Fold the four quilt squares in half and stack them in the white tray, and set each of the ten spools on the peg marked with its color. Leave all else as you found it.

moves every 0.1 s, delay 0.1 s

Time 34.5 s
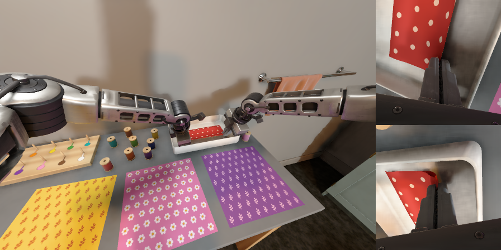C537 R543602364479592533523537410002e599526295 L493601352503592539523537410002e433526295

hold
R500500500500500500520 L500500500500500500520
hold
hold
hold
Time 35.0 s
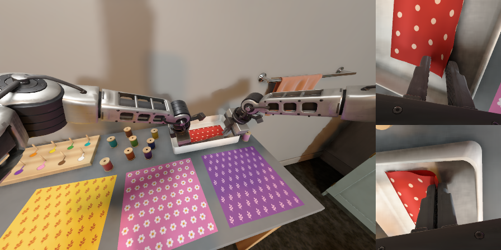C537 R543602364479592533523537410002e599526295 L493601352503592539523537410022e433526295

hold
hold
hold
hold
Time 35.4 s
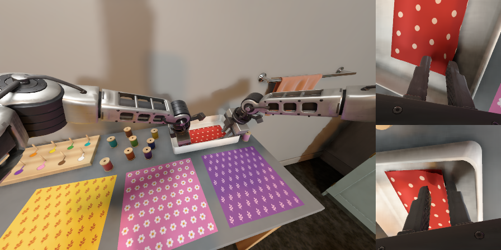C537 R543602364479592533523537410022e599526295 L493601352503592539523537410022e433526295

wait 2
R500499500
R500497500 L500498500
R500494499 L500494500
R501489499 L500488499
R501484498 L501484498
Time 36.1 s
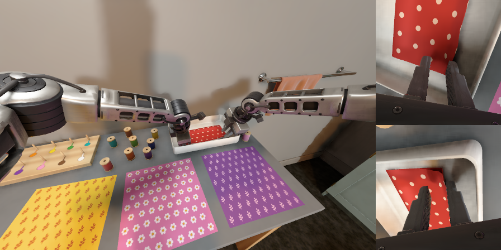C537 R543599364479592533523538410022e600525294 L493599352503592539523537410022e433524295

R501480497 L501481497
R500477496500500500503e503488495 L500478495500500500503
R498478492498500500500 L499478491498500500500
R498480488496500499506 L497480488496500500504
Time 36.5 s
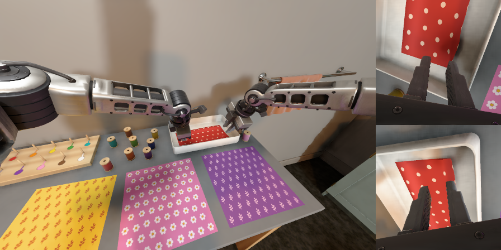C537 R543589362479592532523537410025e601521292 L493589349503592538523537410025e431519294

R497481486495500499500 L497481486495500499500
R496481485495500499500 L497482485496500499500
R496483486496500499500 L496484486496500499500
R497486488497500499500 L497486488496500499503
